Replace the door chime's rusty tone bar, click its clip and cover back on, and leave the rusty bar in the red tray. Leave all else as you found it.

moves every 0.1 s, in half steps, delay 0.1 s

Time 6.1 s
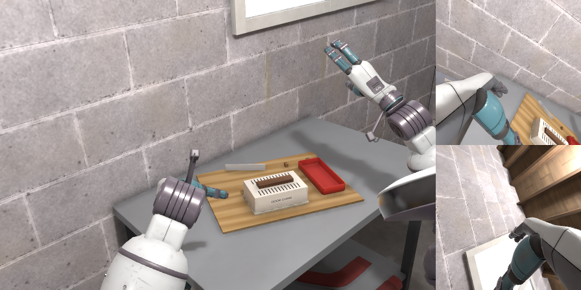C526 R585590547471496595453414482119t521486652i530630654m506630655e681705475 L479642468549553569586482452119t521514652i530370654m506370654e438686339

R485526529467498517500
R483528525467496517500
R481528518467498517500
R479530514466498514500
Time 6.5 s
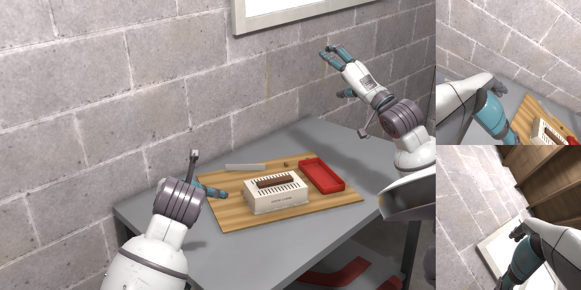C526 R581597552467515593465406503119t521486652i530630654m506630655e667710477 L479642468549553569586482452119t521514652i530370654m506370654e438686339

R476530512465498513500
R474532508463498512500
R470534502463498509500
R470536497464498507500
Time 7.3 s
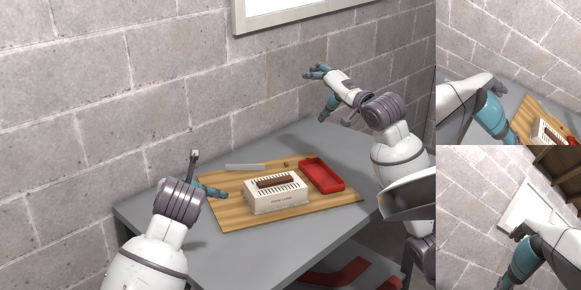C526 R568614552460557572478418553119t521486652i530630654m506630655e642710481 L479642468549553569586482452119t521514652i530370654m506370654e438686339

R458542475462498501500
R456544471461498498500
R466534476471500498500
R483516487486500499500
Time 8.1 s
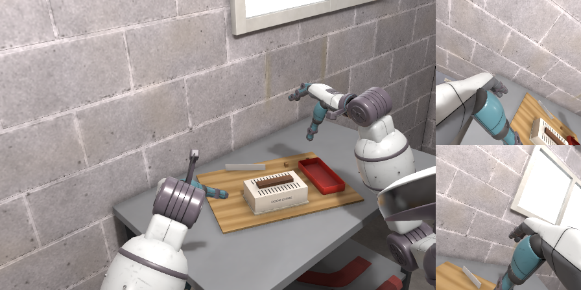C526 R558626545459576550477438575119t521486652i530630654m506630654e629707483 L479642468549553569586482452119t521514652i530370654m506370654e438686339

hold
Lt522489503i501491497m500496500
Lt559453496i503475488m500480496
Lt574416475i505464478m500462488
Lt550391450i507460469m500451477
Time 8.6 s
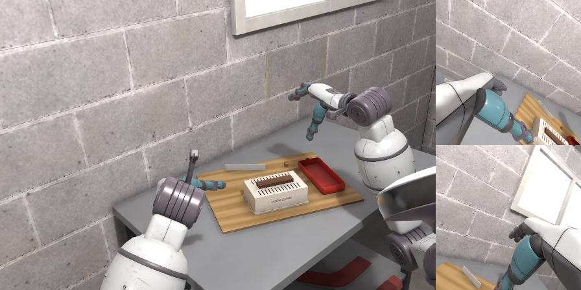C526 R558625545459576550477438575119t521486652i530630654m506630654e629707483 L479642468549553569586482452113t561490654i532355647m506358653e438686339

Lt499398442i505475477m501466480
Lt474434461i503488487m501480485
Lt481475486i500501500m501492492
Lt493498502i496510511m500505504
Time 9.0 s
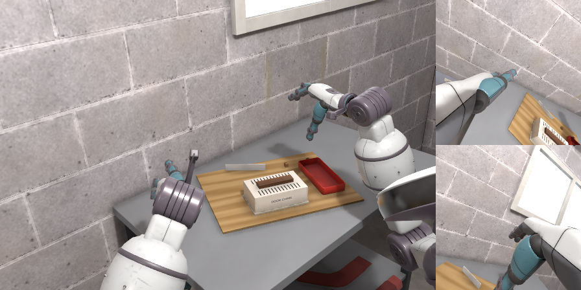C526 R558625545459576550477438575119t521486652i530630654m506630654e629707483 L479642468549553569586482452037t581377594i537324621m506315630e438686339

Lt495517512i489547532m499548524
Lt484533516i488586535m500609510
Lt469548509i493595522m502618466
Lt461553495i499573503m503582441
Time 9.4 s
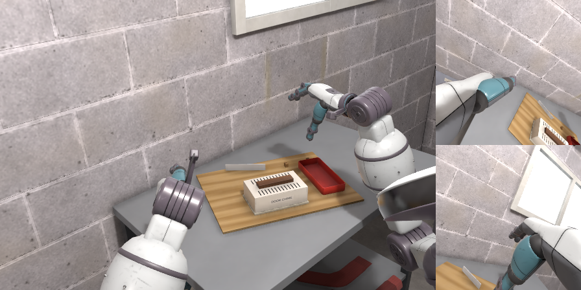C526 R558625545459576550477438575119t521486652i530630654m506630654e629707483 L479642468550553569586482452000t568397609i525384657m506392652e438686339

Lt470536490i501537495
Lt481522492
Lt490505495i501506498m500501495
Lt496502497i501504499
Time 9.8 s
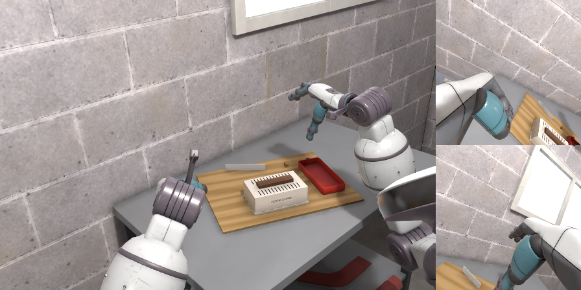C526 R558625545459576550477438575119t521486652i530630654m506630654e629707483 L479642468549553569586482452000t533443602i525437654m509445595e438686339

Lt498502498
Li500498501m500500499
Lt499501499i500501500
Li500502499
hold
R500502500 Li500501500e498496493
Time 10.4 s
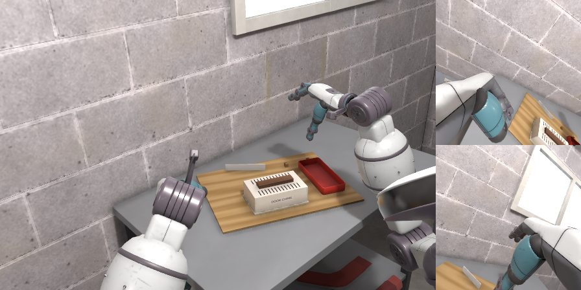C526 R558625545459576550477438575119t521486652i530630654m506630654e629707483 L479642468549553569586482452000t530445600i526440654m509445593e438686339

L500502500i500501500
Re499500492 Li500501500e503494490
Re501498486 Le505492486
R500502500e508496483 Li500501500e507488485
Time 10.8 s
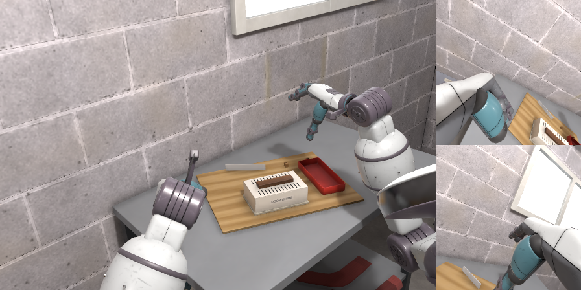C526 R558625545459576550477438575119t521486652i530630654m506630654e629707482 L479642468550553569586482452000t530445600i526440654m509445593e438685338

Re511496483 Li500501500e506488482
Re512494481 Le507486481
Re512492479 Le509484479
Re514490475 Le510482477
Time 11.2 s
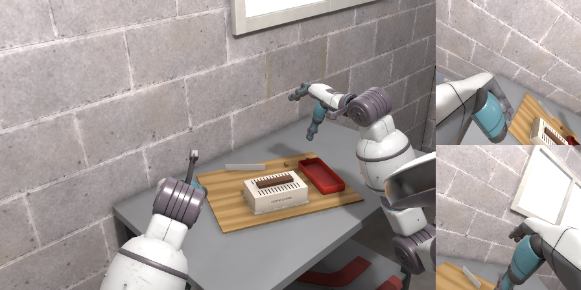C526 R558626545459576550477438575119t521486652i530630654m506630654e631705478 L479642468550553569586482452000t530445600i526441653m509445593e440682335

Re515490474 L500502500e508480476
Re515488474 Le508478476
Re515488474 Le510478477
Re514488473 Le510478477
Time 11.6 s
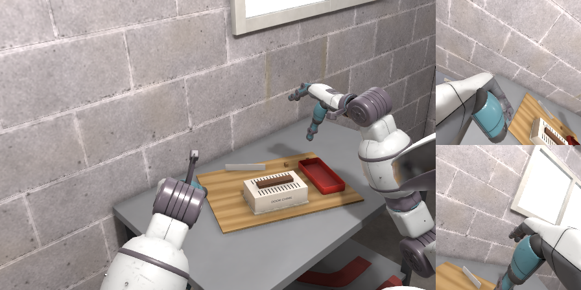C526 R558626545459576550477438575119t521486652i530630654m506630654e634703473 L479642468550553569586482452000t530445600i526441653m509445593e442677330

R500502500e514488473 Le510478477
Re515486474 Le510476477
Re515484474 Le510476477
R501502498e514484473 Le512476479
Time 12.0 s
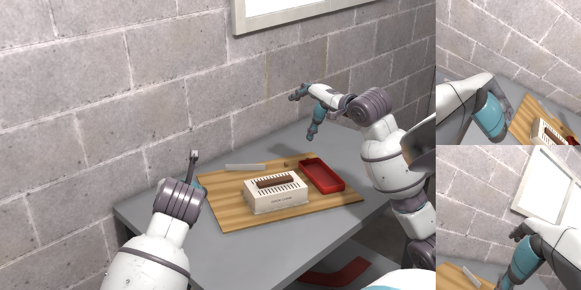C526 R558626545459576550477438575119t521486652i530630654m506630654e637700467 L479643468550553569586482452000t530445600i526441653m509445593e444672325

Re514484473 Le512474479
R500500500e514482473 Le510472480
Re514480473 L500500500e510472480
R500500500e513482477 Le511476483
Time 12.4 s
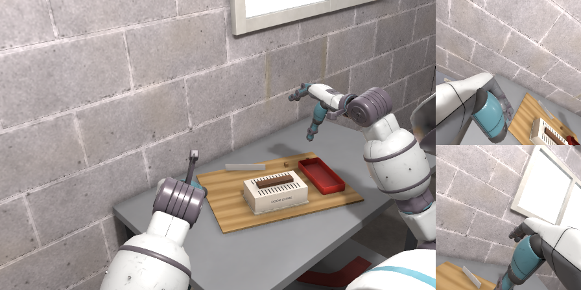C526 R558626545459576550477438575119t521486652i530630654m506630654e640696461 L479643468550553569586482452000t530445600i526441653m509445593e446666321

Re510484480 Le508480486
R500500500e507488485 L500498500e506484489
Re506488489 Le505488491
R500498500
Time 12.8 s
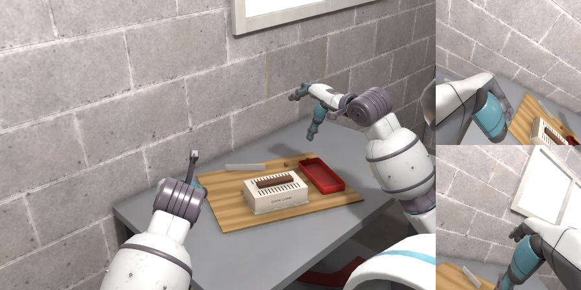C526 R558626545459576550477438575119t521486652i530630654m506630654e642693456 L479642468550553569586482452000t530445600i526441653m509445593e448661318

L500498500
hold
hold
hold
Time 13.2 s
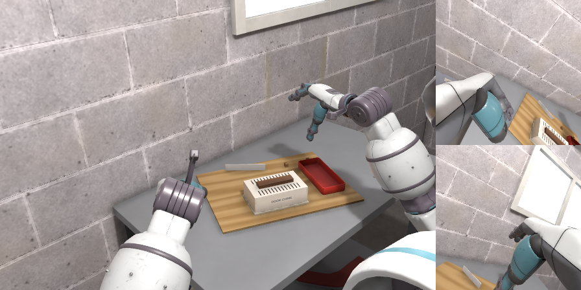C526 R558626545459576550477438575119t521486652i530630654m506630654e643692455 L479642468549553569586482452000t530445600i526441653m509445593e448661317

R490510490490500500500 L501502518499508504500
R478522480481500498500 L502506540497516510500
R462534473472498496500 L502512560496522515500e497488553
R454542467465496496500 L505516572495528519500e498484564
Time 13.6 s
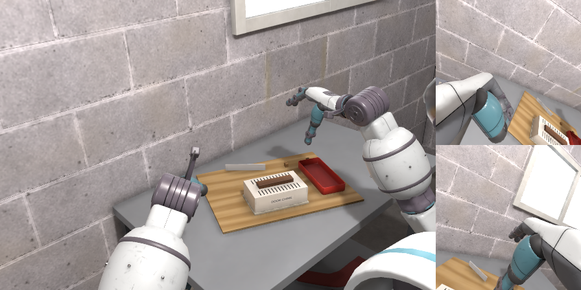C526 R555629542459581543477446581119t521486652i530630654m506630654e640692455 L480644474552557564583486446000t530445600i526441653m509445593e448660321

R453546463462498496500 L508518575494530521500e501486574
R451548462461498495500 L510520576496530522500e502488575
R450548464461496495500 L512520575498528522500e505488575
R447552467462496496500 L515518575498528522500
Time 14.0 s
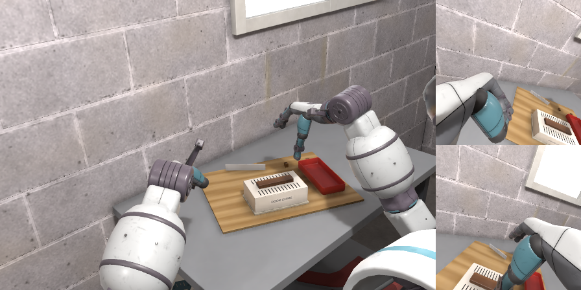C526 R544640533461591517474471592119t521486652i530630654m506630654e629691455 L482648490555567549570495429000t530445600i526441653m509445593e448657337

R440562473465498496500e478488508 L516520573497530523500
R434570484470498497500e487490507 L518520572499530524500
R434572500478498498500e494490508 L521520572500528523500
R436568511486498499500e501490511 L523524571500526523500
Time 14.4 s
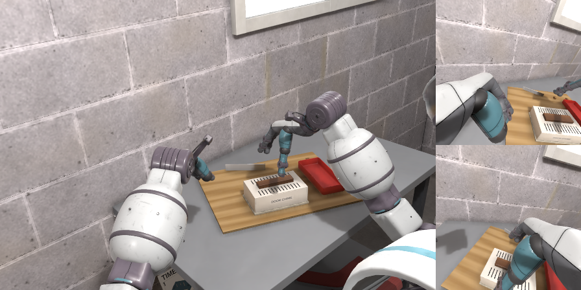C526 R530655527464593493471496596119t521486652i530630654m506630654e622689456 L485653505552578536552505415000t530445600i526441653m509445593e450654354

R452552516e499494507 L530534569502526524500
R469536514 L541548565501526521500
R484516508 L545560553501518516500
L546566536503510510500
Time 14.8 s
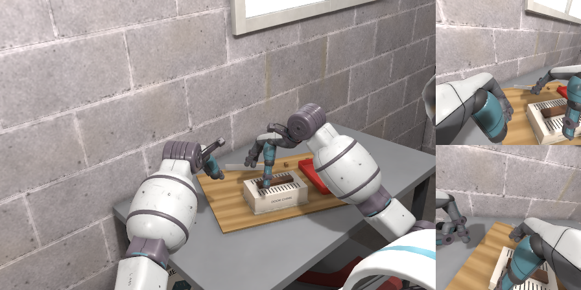C526 R521665530465593489471500596119t521486652i530630654m506630654e621688457 L493663519545585526533511406000t530445600i526441653m509445593e456652369

L538556519504504505500
R501500498 L527540511
L512520504
L504508501500500500500
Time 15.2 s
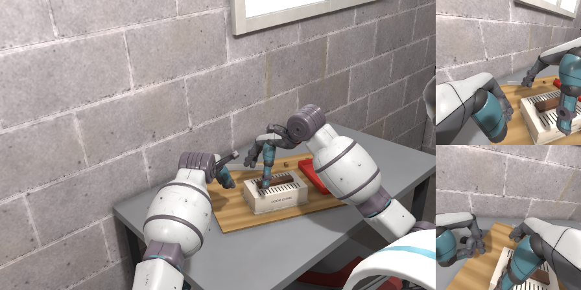C526 R521665530464593489471500596119t521486652i530630654m506630654e621688457 L500673524543586526530513405000t530445600i526441653m509445593e461657374

hold
hold
R499514504 L512516504
R497528508498502499500 L524532508
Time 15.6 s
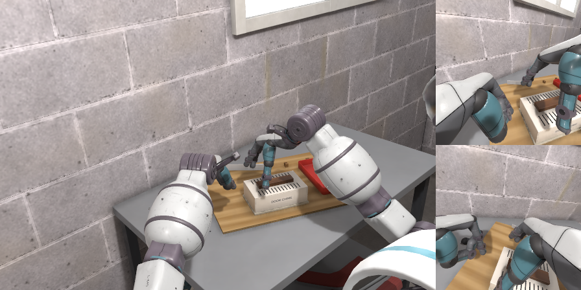C526 R521665530464593490471500596119t521486652i530630654m506630654e621688456 L500674524543587526530514405000t530445600i526441653m509445593e462657374

R497534508 L531544509498498499500e515516507
R497530508 L530542510
R499530504 L524536508
R500532500 L519530505
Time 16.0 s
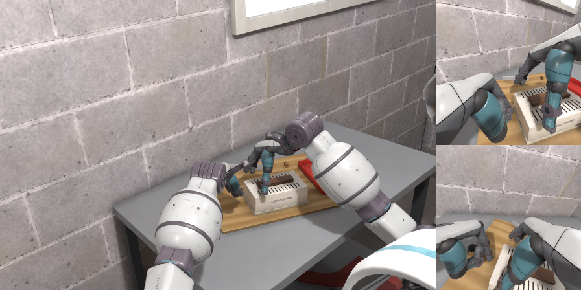C526 R520672532464593489472501596119t521486652i530630654m506630654e622690455 L506683526543586525530513406000t530445600i526441653m509445593e465660376

R501536498 L510518503
R500536500
R500532500
R498526499
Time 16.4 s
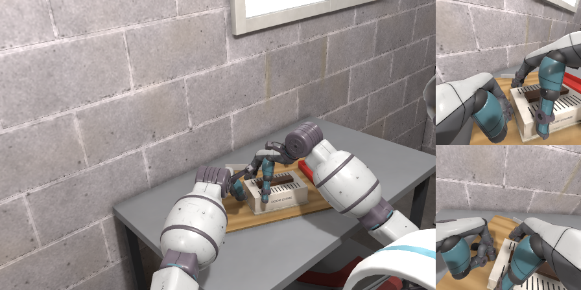C526 R520680532464593489472501596119t521486652i530630654m506630654e624692452 L508686526543586526530513406000t530445600i526441653m509445593e467663376

R498516499
hold
R500502500
hold
Ri500499500m500498500
Ri500495501m500495500 L506504502
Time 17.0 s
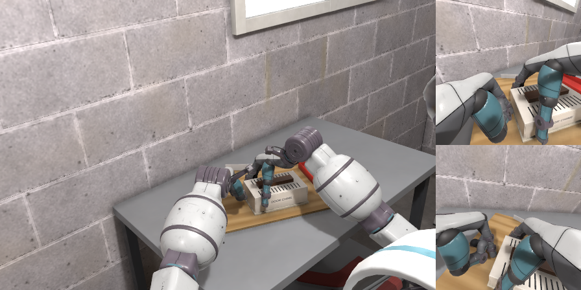C526 R520683531464593489472501596119t522485652i530630654m506630654e624694450 L508686526543586526530513406000t530445600i526441653m509445593e467663376

L510510503
Ri500493501m500495500 L510516503
Ri500494500m500495500 L508516503
Ri499500500m500495500 L504516501
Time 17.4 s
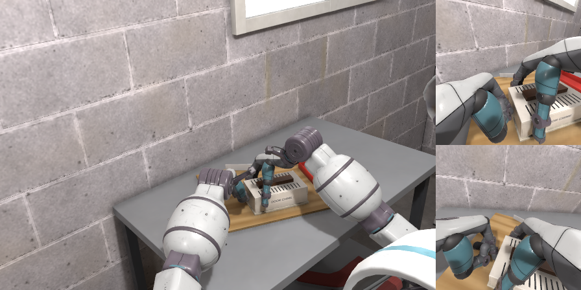C526 R520683531464593489472501596118t522485652i530623655m506625654e624694450 L510688527543586526530513406000t530445600i526441653m509445593e468664377

Ri500502500m500495500 L504520501
Rm500495500 L506524502
Rt500502500i500498500m500499500 L507526501
Rt500516504i500489502m500496500 L509530502
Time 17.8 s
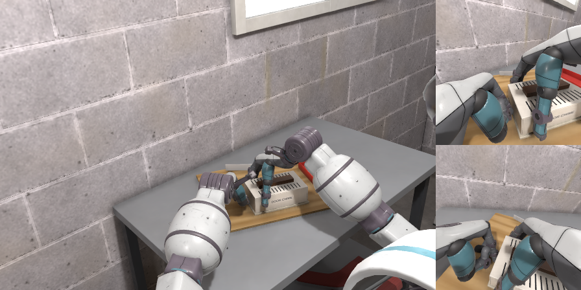C526 R520683531465593489472501596117t522485652i530624655m506620654e624694450 L510691527543586526531513406000t530445600i526442653m509445593e469665377

R500500500t500530505i500480502m500490500 L510538500
R499494502t501540505i500474503m500486500 L510538500i500499500
R499486504t501536504m501485500
R499478504t501538503i500471501m501481499 Li499497501
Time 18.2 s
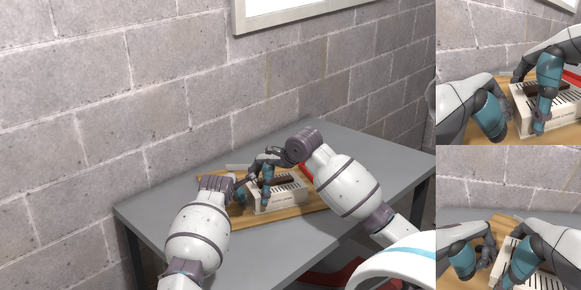C526 R520682531465593489472501596107t521493654i530621655m505621654e624694450 L510692527544586528531515406000t530445600i526443653m509445593e469666376

R499474504 L511538499
hold
R499498504
hold
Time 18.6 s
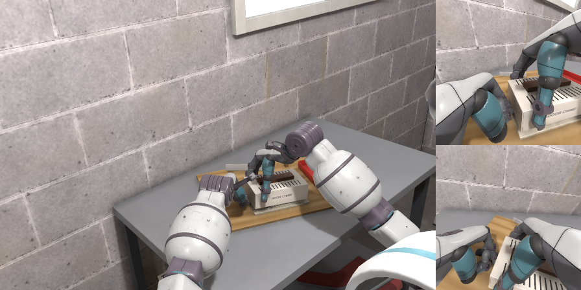C526 R520678531464593489472500596106t521493654i530619655m506620655e624692452 L510692527544586528531515406000t530445600i526442653m509445593e470667376

Li500498500
hold
Li500499500
R499504507 Li499498501
R498506509 Li499497502
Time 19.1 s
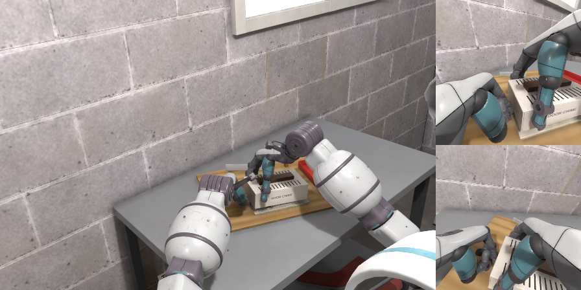C526 R520678531464593489472500596106t521493654i530619655m506620655e624692452 L510692527544586528531515406000t530445600i526442652m509445593e469667376

Li499498501
Li500499500
Li499496501
hold
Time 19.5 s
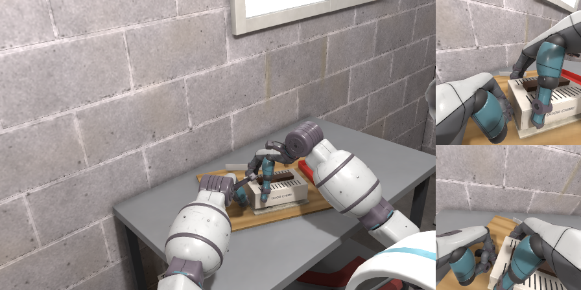C526 R520678531464593489472500596106t521493654i530619655m506620655e624692452 L510692527544586528531515406000t530446600i526442653m509445593e469667376

L508534503i499495501
Rt502537503i499473501 L500518500i499495501
R498498506 L491498498e489486501
R499478504 L480470497i499494501
R498450499502500497500 L472440494499500502500
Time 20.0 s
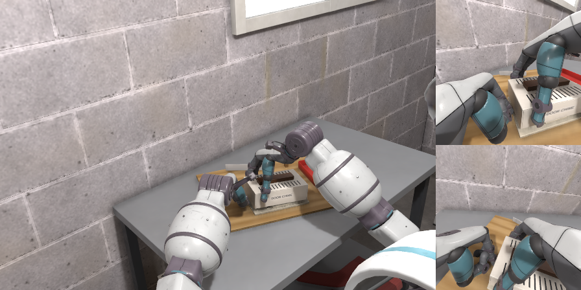C526 R520679532464593489472500596106t522493654i530619655m506620655e623692452 L510692527544586526531513406000t530447600i526441653m509445593e468666376

R498424486504500495500 L466422489i500498501
R496418472502500494500 L463422486i500499500
R494444442e491486511 L455430486i500501500
R492482415e522502504 L450440486
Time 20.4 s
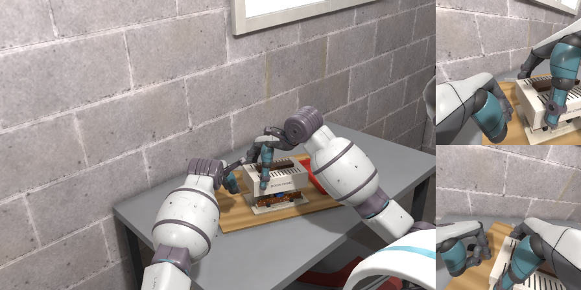C526 R520664529466594491472499596106t522493654i530619655m506620655e619687457 L502677525543587526531513406000t530446600i526439654m509445593e463659375

R493502401500500497500e527516491 L459456488
R494506397e511524476 L471466492
R491508397498500499500e499530466 L484482495i500501500
R492512400e499528469
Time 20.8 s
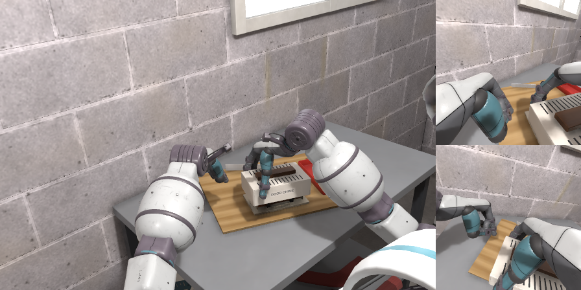C526 R518662509467594492472499596106t522493654i530619655m506620655e623690454 L493666522543587526531513406000t530445600i526440654m509445593e459653373

R492524405e521516486
R493538414498500499500e530516488
R497560439e530528470
R498574463e532534462
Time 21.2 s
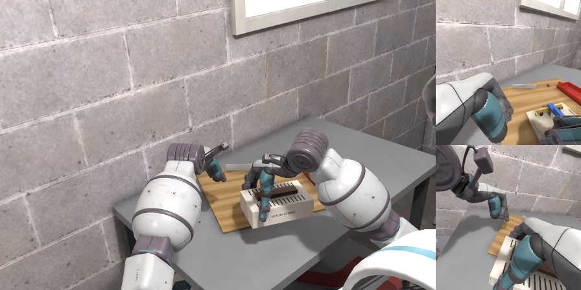C526 R516667489467594492473499596106t522493654i530619655m506620655e626695450 L493665522543587526531513406000t530446600i526440654m509445593e458652373

R498572483e531528466
R501562496e528522474
R500546500e521514483
R500530500e514508488
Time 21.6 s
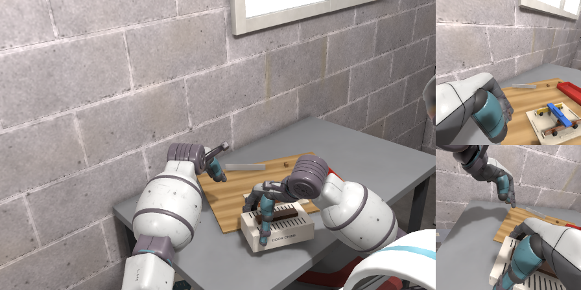C526 R516682484467594491473500596106t522493654i530619655m506620655e632701442 L493666522543587526531513406000t530446600i526440654m509445593e458653373

R501514498e506504495
Re503502500
hold
hold
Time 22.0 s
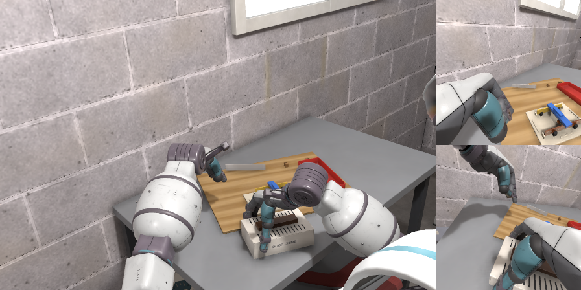C526 R516686483467594491473500596106t522493654i530619655m506620655e634702441 L493666522543587526531513406000t530446600i526440654m509445593e458653373

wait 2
R501498498
R502496497
Rt501536503
hold
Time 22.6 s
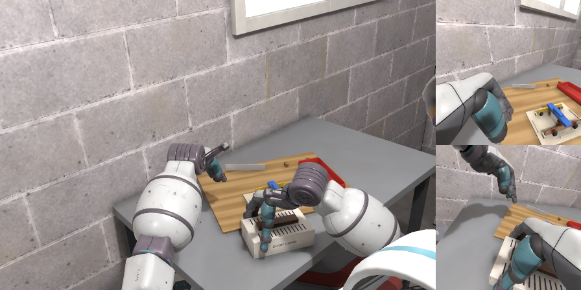C526 R516686483467594491473500596106t522493654i530619655m506620655e634702441 L493666522543587526531513406000t530446600i526440654m509445593e458653373

hold
Li500499500
Lt500499508i499488503m500500506
Lt497511537i498468505m499494527
Lt494541553i501443503m497466553
Lt492564543i503446499m497438554
Lt495555520i505462497m495431534
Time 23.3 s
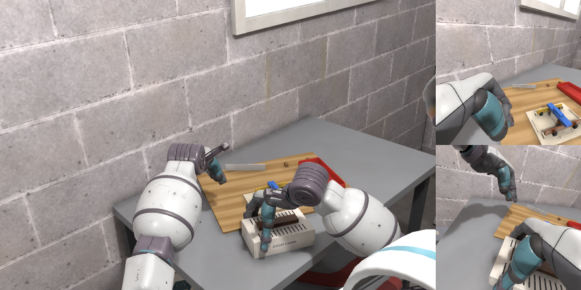C526 R516686483467594491473500596106t522493654i530619655m506620655e634702441 L493666522543587526531513406006t527454634i524415659m507440621e458653373

Lt498534500i504478495m501453510
Lt499513497i502486496m501479500
Lm502493499
hold
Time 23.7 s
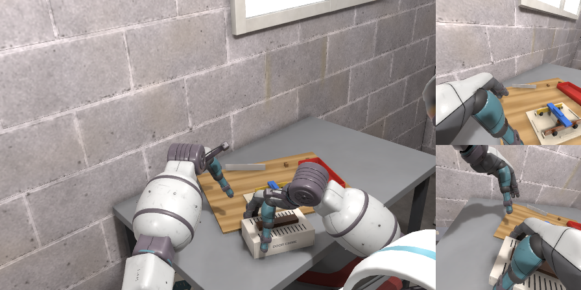C526 R516686483467594491473500596106t522493654i530619655m506620655e634702441 L493666522543587526531513406116t522511653i529377656m505372655e458653373

R498500499t500523504i499482502m500488500 L502500501500502500500t500495501i500498499m500502500
Rt500505501i500496501m500497500 L506500502502510504500t500491501i500502499m500507500
R500498500t500501500i500501500m500501500 L510500503502520507500t500488501i500505499m500510500
Rt500501500 L514498505503526510500t500489500i501507499m500511500e501482516
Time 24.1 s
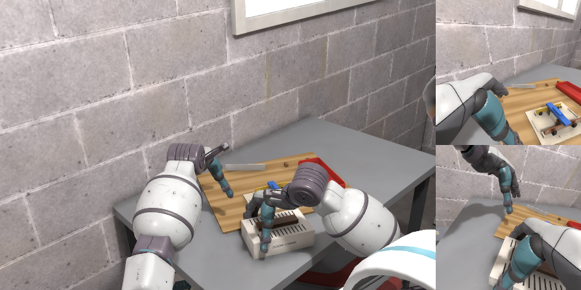C526 R516686483467594491473500596109t522490653i530620655m506620655e634702441 L493666522543587525527514405113t521509653i529377656m506372655e458652374

R502490501i500501500m500501500 L517498508504532511500t500489500i501508499m500511500e501480521
R500468500t500500501m500501500 L519498507504534511500t500489500i500509500m500511500
R502446501t500498500i500503501m500504500 L518500506503534512500t500489500i500510500m500511500
R507426508499502502500t500497499i500507499m500509500 L518496506503534512500t500488500i500511500m500511500
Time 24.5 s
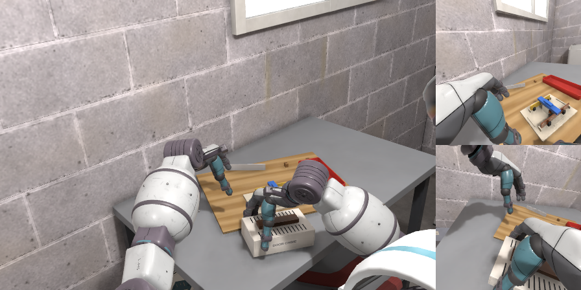C526 R516683483467594491473500596111t522490653i530622655m506622655e633701442 L497666523540590517504517402088t521495653i530387654m506386654e459649378

R521426519t500497499i500507499 L521498506504534511500t500489500i500511500m500511500
R548448540496502502500e518480529 L519498507504534511500t500490500i500511500m500512500
R570474557494504505500e551490519 L521498509503534512500t500491500i500511500m500512500
R581492565494506508500e565500507 L521500509503534512500t500492500i500511500m500512500
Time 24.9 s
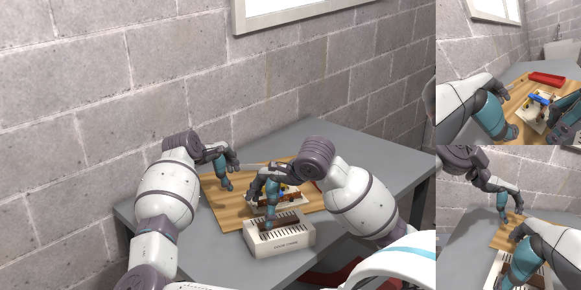C526 R521668487466593490474500597119t522487652i530629654m506630655e630697448 L501665524535593511477520405061t521482653i530400655m506400655e462646385

R583496566494506508500 L522500507503534512500t500492500i500510500m500506500
R581492565494506508500 L518496506503534512500t500498500i500505500m500505500
R581492565495506506500 L518496506503534512500t500498500i500504500m500504500
R581494565495508506500 L519500505503534512500t500501500i500501500m500501500
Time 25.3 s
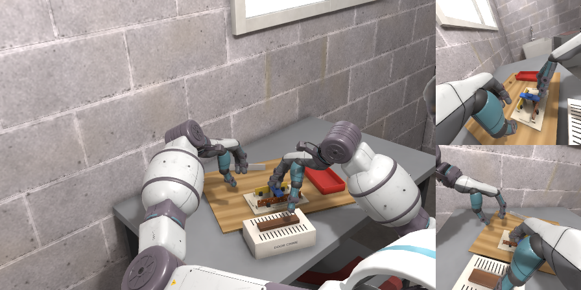C526 R539666502459591487478504597119t522487652i530629654m506630655e644697449 L505665526528596505451519415041t521473653i530412655m506411655e467643393

R581496565495508506500 L521498506503534512500t501490498i500507499m500503499
R581496565495506506500 L522498507501534511500t500499500i500501500m500501500
R580496567495506506500 L521498506501534511500t500497500i500502500
R576498569495506506500 L521498506503534512500t500502501i500497501
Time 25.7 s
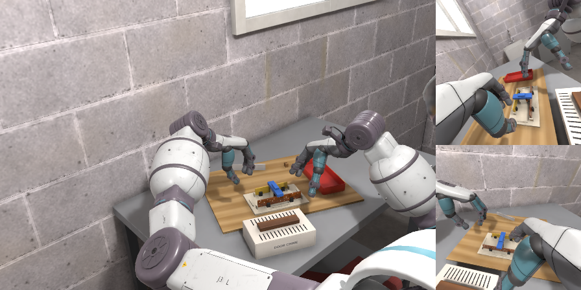C526 R556665516454588486482507598119t522487652i530629654m506630655e655696449 L509665527520598501429515431032t522468652i530417654m506414654e473639401

R563504572495506506500 L521500506503534512500i500498500
R538516578498504506500 L521498506503534512500e529466538
R512526575 L528504509503534512500
R496526558500502500500 L547510514503532512500
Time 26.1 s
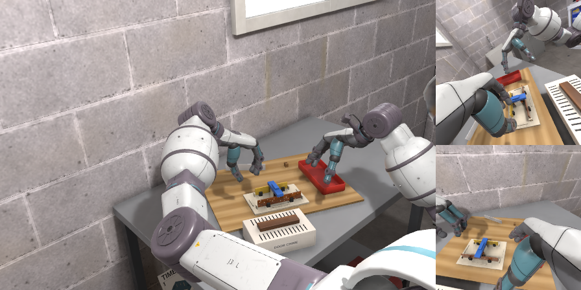C526 R570666532449585484485510598119t522487652i530629654m506630655e662694450 L513665528511599500413509452036t522470653i530414654m506414655e479633410

R492518537 L567520519501528511500
R495510516 L578524523501518508500
R498502503 L577524522502508504500
L562522515
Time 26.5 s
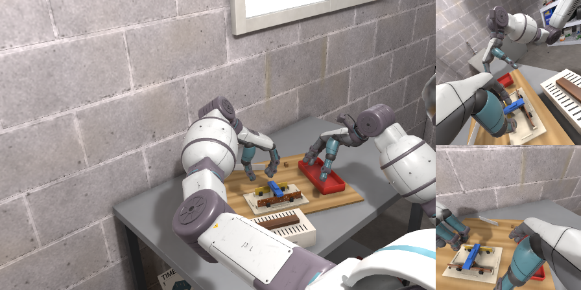C526 R569670541449585484486510598119t522487652i530629654m506630655e660692453 L526669532503600500404503471036t522470653i530414654m506414655e491630418

L537516511500500500500
L516508505e508496506
hold
hold
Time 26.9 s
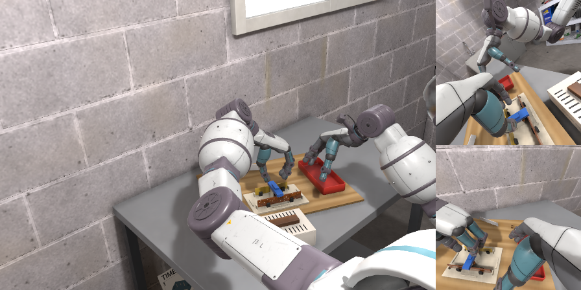C526 R569670541449585485486510599119t522487652i530629654m506630655e660692452 L536672534502600500404502472036t522470653i530414654m506414655e496631421

L500500500
Ri500501500
Rt521506502i501509497m500504499
Rt557544497i503523489m500515496
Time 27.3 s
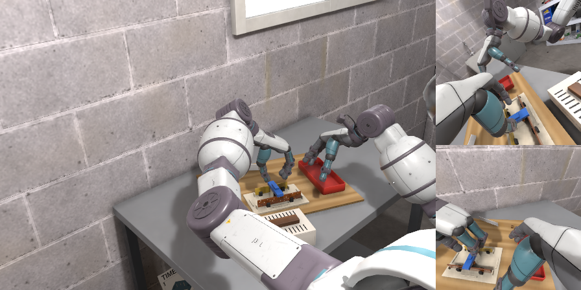C526 R569670541449585485486510599119t522487652i530630653m506631655e660692452 L536672534503600500404503472036t522470653i530414654m506414655e496631421

Rt573582476i506541473m500538488
Rt551609452i507538471m501550477
Rt502603443i505524479m501537480
Rt479567460i502507492m501520485
